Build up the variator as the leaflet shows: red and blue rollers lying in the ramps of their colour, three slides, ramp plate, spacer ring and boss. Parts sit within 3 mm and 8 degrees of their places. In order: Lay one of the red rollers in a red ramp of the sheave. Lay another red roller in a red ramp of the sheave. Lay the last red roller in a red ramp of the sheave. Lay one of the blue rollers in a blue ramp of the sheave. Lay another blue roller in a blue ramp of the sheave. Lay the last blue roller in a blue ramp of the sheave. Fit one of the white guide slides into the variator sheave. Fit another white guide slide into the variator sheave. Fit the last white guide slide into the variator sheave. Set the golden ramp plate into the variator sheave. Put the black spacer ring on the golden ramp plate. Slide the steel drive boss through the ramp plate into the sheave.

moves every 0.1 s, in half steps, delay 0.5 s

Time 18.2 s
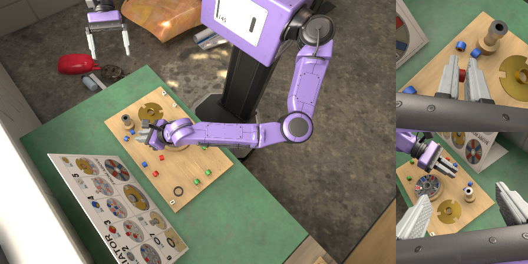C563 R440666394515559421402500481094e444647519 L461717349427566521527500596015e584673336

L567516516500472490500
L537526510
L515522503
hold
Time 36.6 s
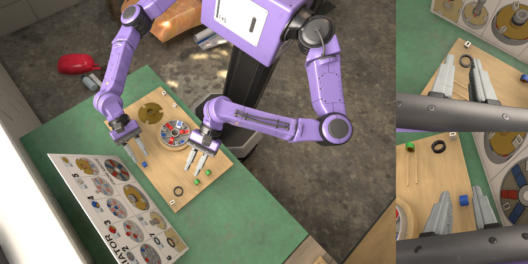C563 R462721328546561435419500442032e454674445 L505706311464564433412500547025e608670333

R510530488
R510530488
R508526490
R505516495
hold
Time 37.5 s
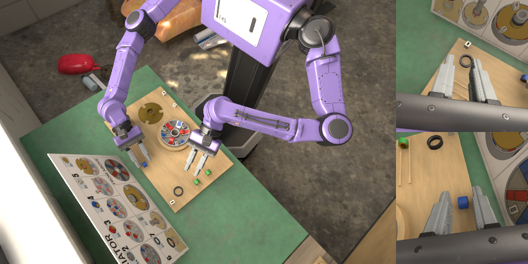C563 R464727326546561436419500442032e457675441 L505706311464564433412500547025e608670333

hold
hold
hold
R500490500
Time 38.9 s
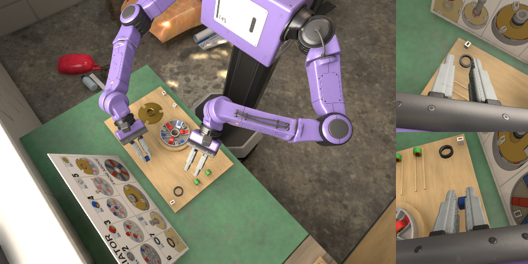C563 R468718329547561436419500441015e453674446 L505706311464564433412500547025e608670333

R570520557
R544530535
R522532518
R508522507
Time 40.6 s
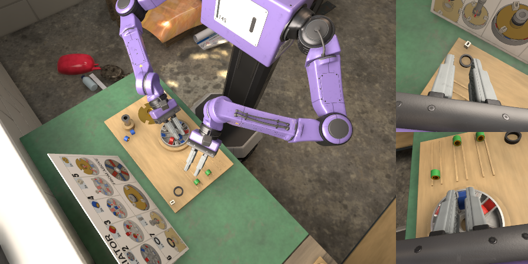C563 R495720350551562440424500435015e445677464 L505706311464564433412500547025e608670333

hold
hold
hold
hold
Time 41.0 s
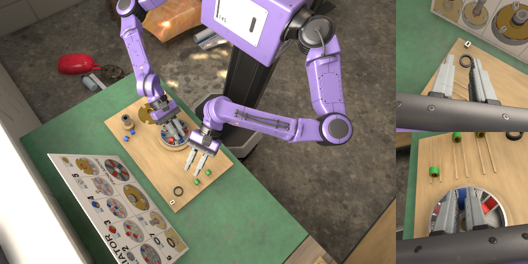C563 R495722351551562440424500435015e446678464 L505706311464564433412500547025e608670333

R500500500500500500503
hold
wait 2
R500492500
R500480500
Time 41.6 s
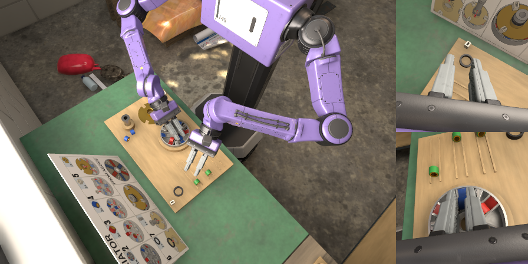C563 R495723350551562440424500435015e446678464 L505706311464564433412500547025e608670333

R497458503500502500500e493490506
R491430508500504500500
R474414522500508500500 L495500503
R450414542500516500500 L486502509502500500500
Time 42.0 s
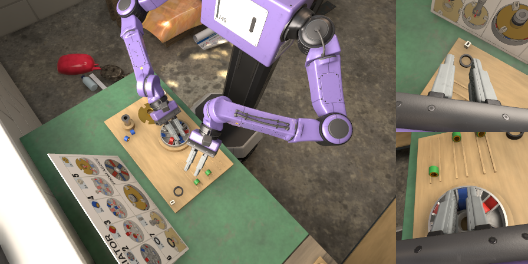C563 R495723350551562440424500435018e446678464 L505706311464564433412500547025e608670333

R428434563502522500507 L468506521505500497500
R413458578502528500500 L444510537509500494500e437518501
R404480586502530500500 L423512549513500493504
R399492589502532500500 L407516561515500493500
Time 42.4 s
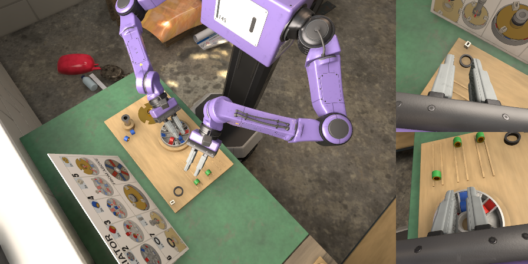C563 R495715351550562439423500436018e444674466 L505706311464564433412500547025e608670333

R396494588502532500500 L400518567517500492500
R397494590502532502500 L396518570517502492500
R399494589502532502500 L394518570516502490500
R399494589502534502500 L395518572516500490500e381506544
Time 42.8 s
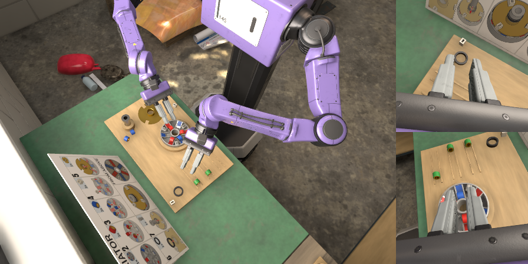C563 R483704362541562433415500447018e439668482 L499707315465567435412500547026e598672334

R402496587502532500500 L392518570517500492500
R407500581502530500500 L395520572519500492500
R426508563502524500500 L394518570519502492500
R455520538 L394518570517502492500
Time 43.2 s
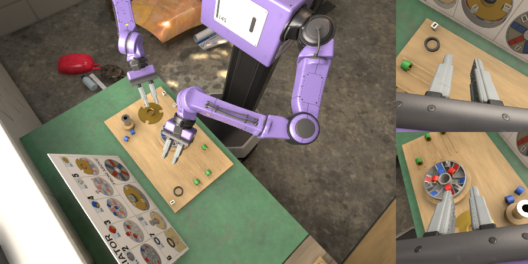C563 R468703375530563428407500462025e438663497 L485710325468574441412500547029e583673336

R480522519 L397520565517502492500
R493518506 L406522559515500495500
L428524544511500496500
R500502500 L456528526
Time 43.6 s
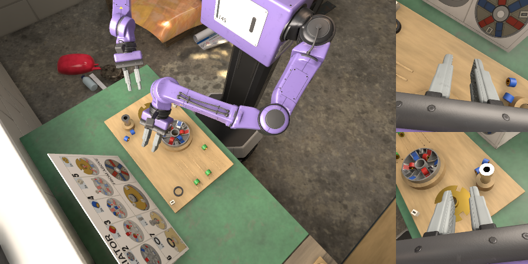C563 R451702390515564424402500480025e442655515 L467713337473581448412501547029e563673344

L479526509
hold
hold
hold
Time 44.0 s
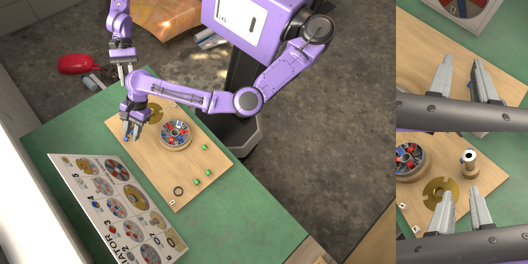C563 R445705395511564424401500486025e444652519 L450717348478587457412501547029e545670359

hold
L500506498502500500496
L499516496
L497526495
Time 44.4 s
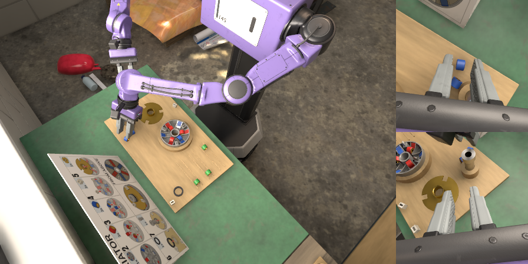C563 R445706395511564424401500486025e444652519 L444721352479589459412501547029e539670367

L494532493
L496532493
L497528497
L500518498
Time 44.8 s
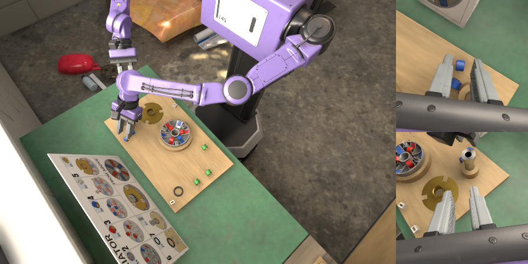C563 R445705395511564424401500486025e444652519 L444721351478589459412500548028e539670367

L500508498
hold
L500500500500498502487
hold
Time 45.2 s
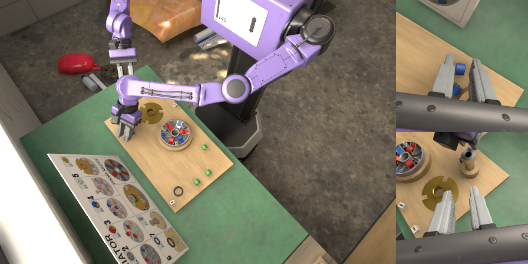C563 R445706395511564424401500486025e444652519 L443726350479589460412500548025e539671369

L500500500500500500500
hold
hold
hold
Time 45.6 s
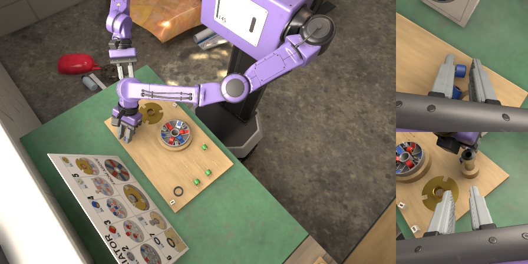C563 R445705395511564424401500486025e444652519 L443728350479589460412500548025e538671370

L500488500
L502474500
L510460500497508505500e525508464
L525456503495516507500e547522443
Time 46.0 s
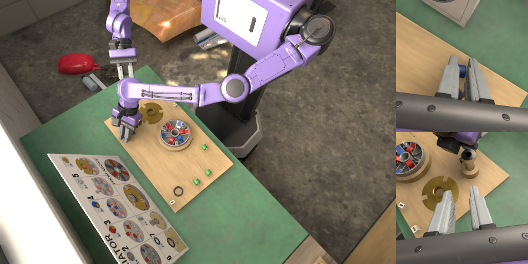C563 R445706395511564424401500486025e444652519 L443728350478589460412500547015e538671370

L540466506492526512500e572534425
L552476505491534514500e587538420
L561488507489538515500e598540425
L563492509487540515500
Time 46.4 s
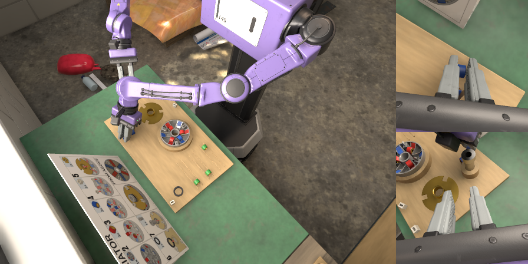C563 R445706395511564424401500486025e444652519 L443726350478589460412500548015e538671370

L564494511487542515500
L562494511487542515500
L562492511489542515500
L562492511489542515500
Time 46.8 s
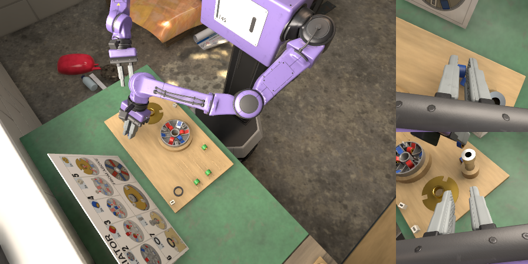C563 R445706395511564424401500486025e444652519 L449720351466585460420496561015e548675358

L563492509489542517500
L563492509487542517500
L564492511487540517500
L562492511487540517500e606502487
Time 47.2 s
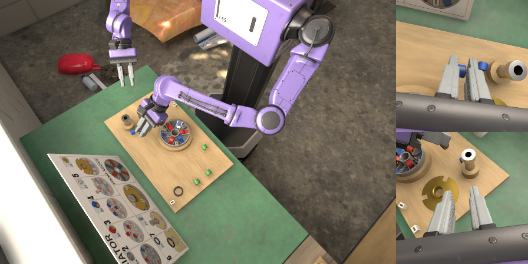C563 R445706395511564424401500486025e444652519 L460718352449578464438495578015e566681348

L557496510489538515500e599498493
L551502509490534512500
L534512507494524510500
L519522504
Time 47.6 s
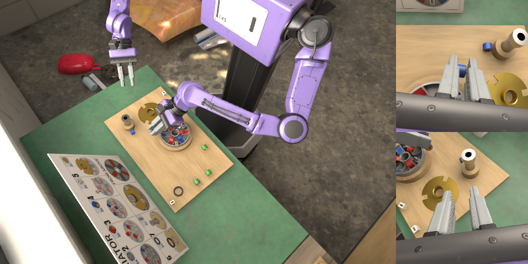C563 R445706395511564424401500486025e444652519 L471717353434570473459496591015e584684342

L506520501
hold
hold
hold
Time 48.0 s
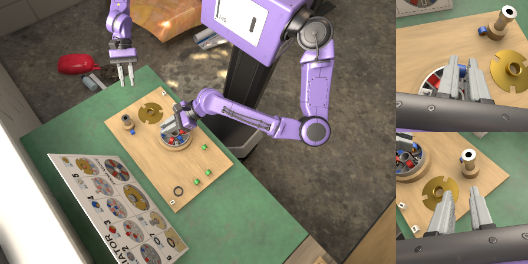C563 R445705395511564424401500486025e444652519 L480716355424563484479500598015e601683340

hold
L502502500
L504504501
L504510501
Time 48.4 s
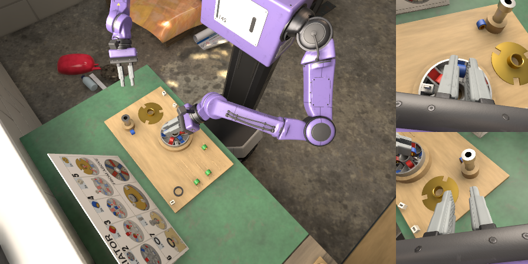C563 R445706395511564424401500486025e444652519 L481719355422562486483500598015e605684340

L502514502
L502516500
L500514500
hold
L500504500500502500500
hold
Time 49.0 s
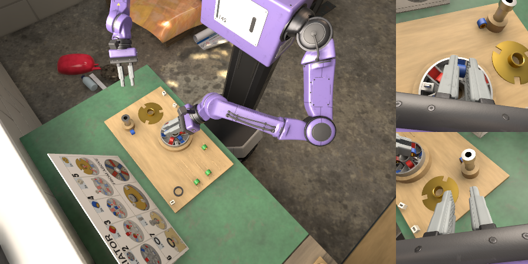C563 R445706395511564424401500486025e444652519 L482720355422562486483500598015e606684340

hold
hold
L500500500500500500503
hold
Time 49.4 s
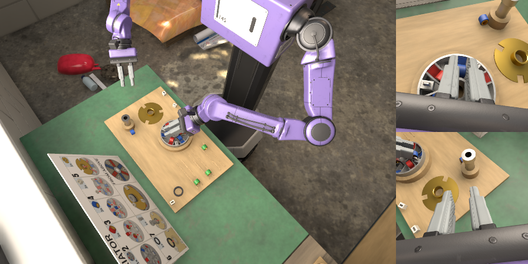C563 R445706395511564424401500486025e444652519 L482722355422562486482500598015e606685341

hold
hold
L500498500
R502500491502498502500 L500486500
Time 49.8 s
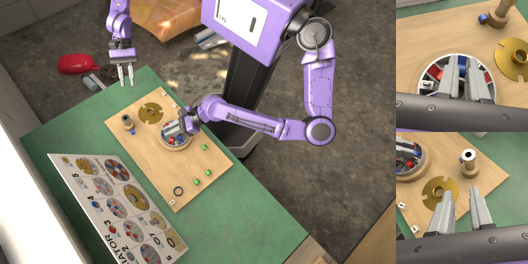C563 R445705395511564424401500486025e444652519 L482723355422562487483500599015e606684341

R504500479507494503500e491520475 L502470500
R505502458513486505500 L505440493500498500500
R507506439520478508504 L510418479500494500500e506468480
R509506420525472511500 L524412452500486498500e518462480
R509506410529468512500 L540422422502478498504
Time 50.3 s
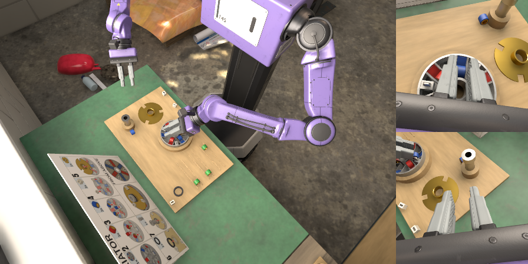C563 R445706395511564424401500486025e444652519 L482723355422562487483500599018e606684341

R512504405532466514500 L553446396502472498500
R514506405532466514500 L561468383502468498500
R516512402532466514500 L563484376502466498500
R515524407530468514500 L565490375502464498500
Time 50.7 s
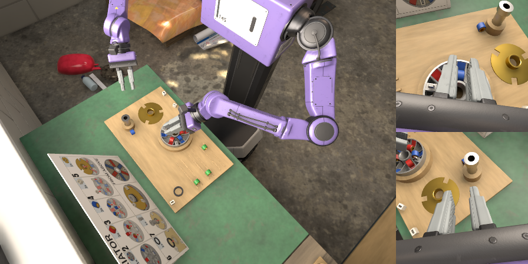C563 R446706388515570431403499477029e440659507 L483712353423562485481500598018e607679338

R513548419525474511500 L562492382502466498500e546476504
R513570438518480508500 L557498394499470496500
R510570461 L539510426500478498500
R506556480 L522520458
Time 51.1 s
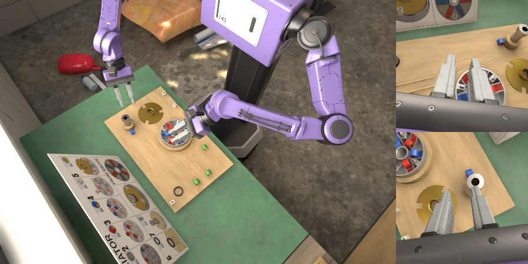C563 R447707374521581446408498461029e437661488 L490704339426563475468500595022e613674336

R501534494 L509520486
R500516500
hold
hold
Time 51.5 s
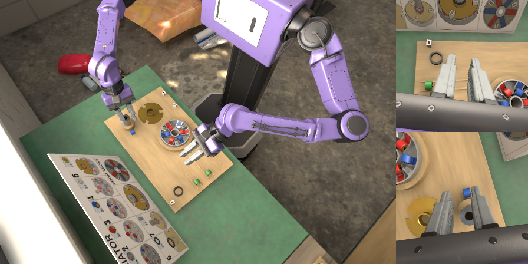C563 R450714359524590463416500445029e439660464 L501703319433564462450499587022e621669336

hold
hold
R500508500500500500496
R502516498
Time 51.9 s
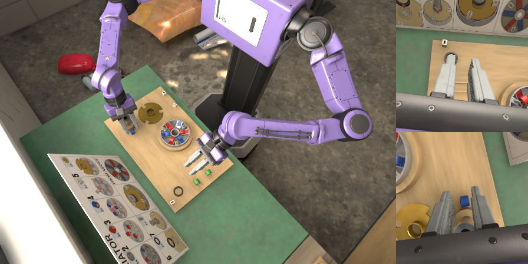C563 R450721357524591465417500444029e441662459 L503705313436564458446500584022e623669337

R503526495
R503532493500498500500
R501532494
R501528496
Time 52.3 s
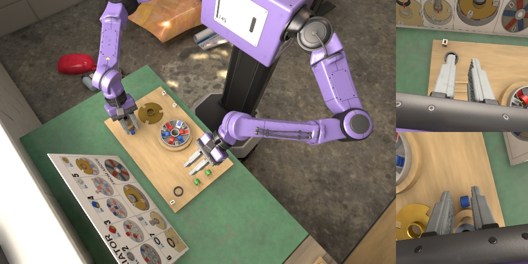C563 R450722357524591465417500444029e441663460 L504705313436564458446500584022e623669337

R502518498
hold
hold
R500500500500500500487
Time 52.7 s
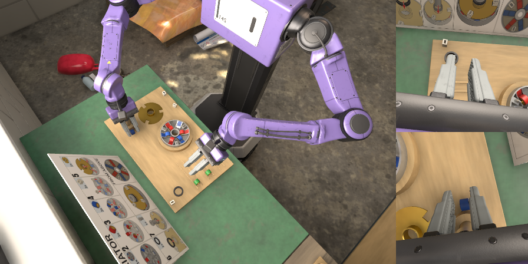C563 R451726356524591465418500443025e442664458 L504705313436564458446500584022e623669337

hold
hold
hold
hold
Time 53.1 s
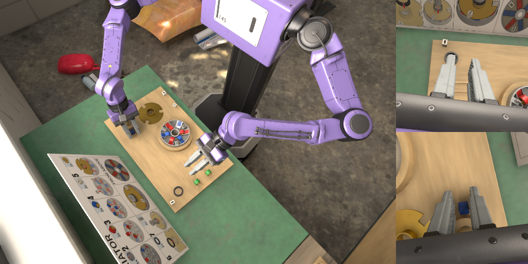C563 R451729356524591465418500443025e443666457 L503705313436564458446500584022e623669337

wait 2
R500488502
R502474502500502500500
R513458501498510500500
R529452502494518499500
R544456505492530500500
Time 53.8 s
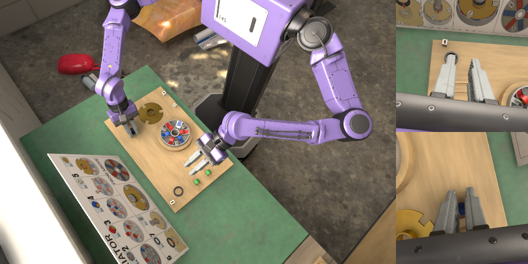C563 R451729356524591465418500443015e443666457 L503705313436564458446500584022e623669337

R557466506487538499500e490510539
R565476506487542497500
R567478506485544497500
R567480506487544497500
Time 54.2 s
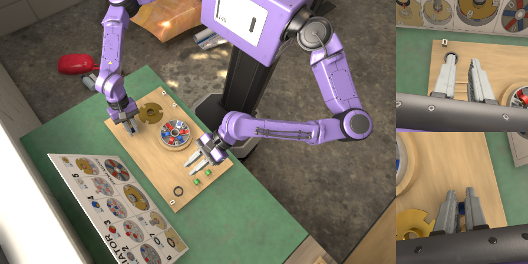C563 R452725356523590464416500446015e442664458 L503705313436564458446500584022e623669337

R567480508487544497500
R567482508487544497500
R567480508485544497500
R567478508485546499500
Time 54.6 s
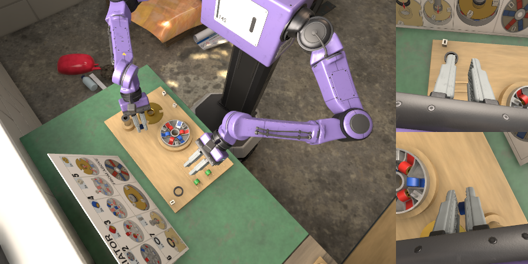C563 R461719357515588454406497465015e440665464 L503705313435564458446500584022e623669337

R565480508485546499500
R567480508487546497500e519518463
R565486508487544497500e524520458
R557510508487538499500
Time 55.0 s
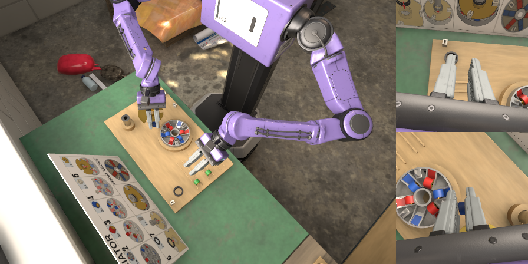C563 R473716358503583445401497490015e440667466 L503705313436564458446500584022e623669337

R546534506490530500500
R529548504494520499500
R515544503
R504528501
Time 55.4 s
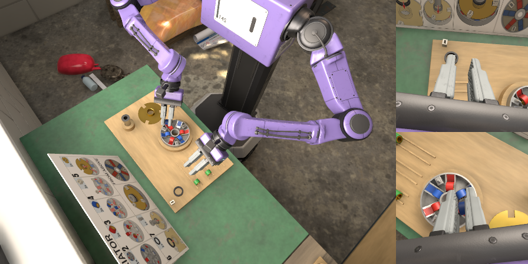C563 R484712359488579440401498517015e442669462 L504705313436564458446500584022e623669337

R500514502
hold
hold
R498502500
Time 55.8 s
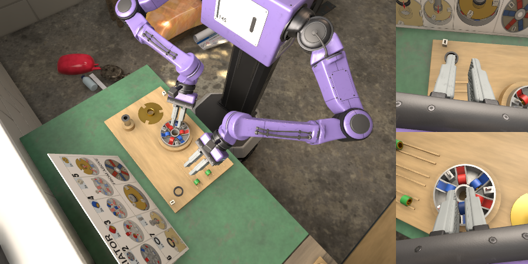C563 R491717360478575438406500533015e447673456 L504705313436564458446500584022e623668337

R496506501
R496510501
R498514500
R500514500
R500512500
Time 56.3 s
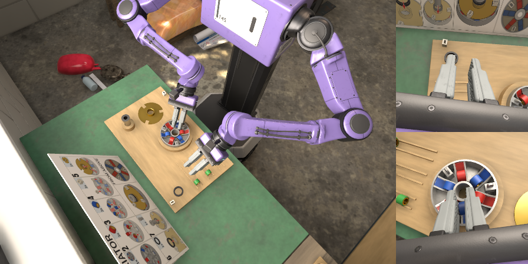C563 R491720360478575438406500534015e448675456 L503705313436564458446500584022e623668337

R500508500
hold
hold
hold
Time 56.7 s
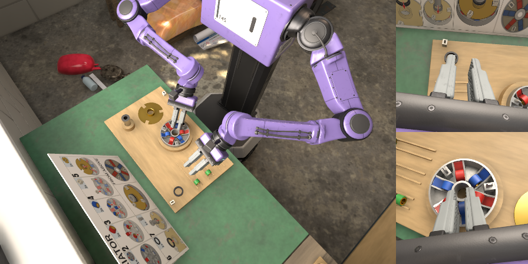C563 R491721360478575438406500534015e448676457 L503705313436564458446500584022e623668337

R500500500500500500503
hold
hold
hold
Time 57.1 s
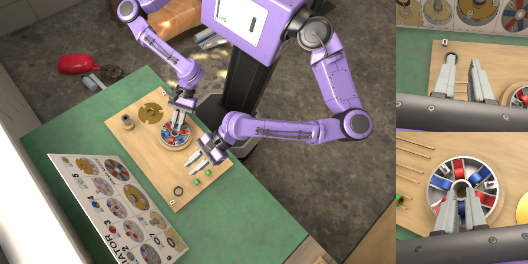C563 R491723360478575438406500534015e448676457 L503705313436564458446500584022e623668337

R500498500
R500490500
R498478502
R498464517498502500500
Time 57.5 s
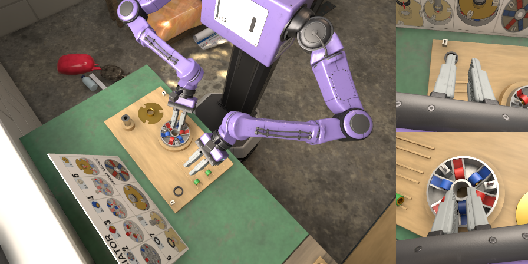C563 R491723360478575438406500534018e448676457 L503705313436564458446500584022e623668337

R496458538498504502514
R497470570497506503500
R494492597495508503500
R492508616493508504500e475504585
R491514621491508504500
R494518612492508502500
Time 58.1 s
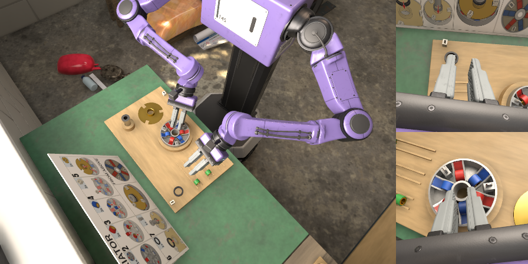C563 R491720360478575438406500534018e447675457 L503705313436564458446500584022e623668337

R494520593494508501500
R495524560
R496526528498502502500
R497522507
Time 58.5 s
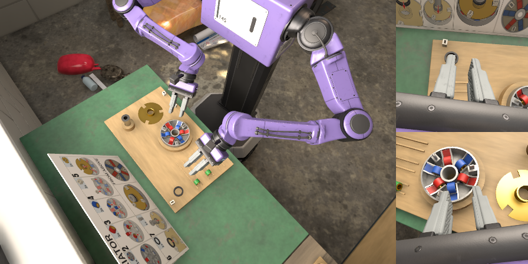C563 R490717377473572436408500538032e442673471 L503706313435564459446500584022e623669337

hold
hold
hold
hold
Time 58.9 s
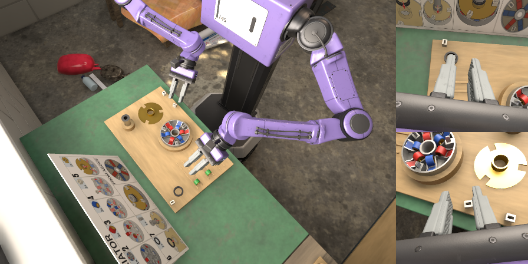C563 R489721391470570435409500542032e441674481 L504705313435564458446500584022e623669337

R497506497500502500500
R496514493
R494524489500504500500
R493530487
